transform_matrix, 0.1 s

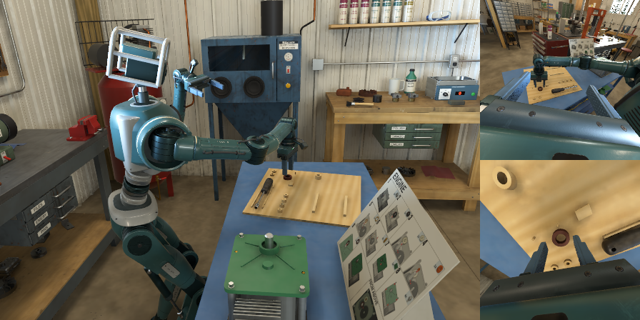R 596 -70 51, 2 1 -100, -83 -56 -2, 50. L 346 173 391, 41 -88 -24, -91 -39 -12, 110. Base. Camera -145 -1331 682, 35 86 -37, 92 -39 -4
right matrix: 0.563 -0.826 0.015 0.596 -0.826 -0.563 0.009 -0.070 0.001 -0.018 -1.000 0.051; gripper: 0.050
left matrix: -0.008 -0.914 0.405 0.346 -0.267 -0.389 -0.882 0.173 0.964 -0.115 -0.241 0.391; gripper: 0.110
base: 0.000 0.000 0.000

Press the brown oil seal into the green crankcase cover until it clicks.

right matrix: 0.563 -0.826 0.014 0.596 -0.826 -0.563 0.009 -0.071 0.001 -0.016 -1.000 0.051
left matrix: -0.008 -0.914 0.405 0.346 -0.267 -0.388 -0.882 0.173 0.964 -0.115 -0.241 0.391
